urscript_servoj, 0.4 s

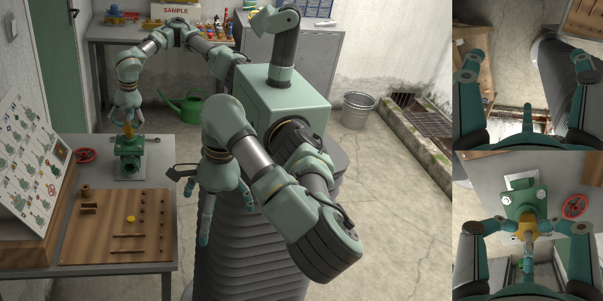R joints 107 72 -112 121 -121 98 -112, 394 -373 184, 3 -2 -100, 65 -76 4, 34, tips 0 -25 132, 21 13 133, -21 14 133. L joints 119 68 -81 137 -105 134 -35, 278 298 366, 0 0 -100, 50 -87 0, 142, tips 0 82 147, 71 -41 147, -71 -41 147. Torso joints 412. Base. Camera 487 890 967, -29 -77 -57, -95 29 9
servoj([1.8641, 1.2500, -1.9579, 2.1180, -2.1147, 1.7117, -1.9493]) # right
rq_move(194) # right
set_thumb([0.000, -0.025, 0.132]) # right
set_index([0.021, 0.013, 0.133]) # right
set_middle([-0.021, 0.014, 0.133]) # right
servoj([2.0820, 1.1912, -1.4140, 2.3899, -1.8265, 2.3309, -0.6151]) # left
rq_move(0) # left
set_thumb([0.000, 0.082, 0.147]) # left
set_index([0.071, -0.041, 0.147]) # left
set_middle([-0.071, -0.041, 0.147]) # left
set_torso([0.412])
set_base([0.000, 0.000, 0.0000])

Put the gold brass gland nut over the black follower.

servoj([1.8233, 1.2538, -1.9115, 2.1139, -2.1247, 1.7315, -1.6100]) # right
rq_move(220) # right
set_thumb([0.000, -0.016, 0.128]) # right
set_index([-0.002, 0.005, 0.118]) # right
set_middle([0.000, 0.006, 0.120]) # right
servoj([2.0819, 1.1902, -1.4141, 2.3895, -1.8265, 2.3308, -0.6145]) # left
set_base([0.000, 0.000, -0.0002])
